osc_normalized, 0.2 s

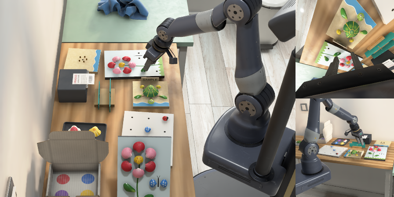R 506 -37 918, 33 -4 -94, 9 100 -1, 40. Camera -189 1253 2230, 33 -61 -72, -86 -51 4

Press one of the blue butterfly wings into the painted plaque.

[-0.130, 0.254, 0.015, -0.002, 0.007, 0.184, 0.27]
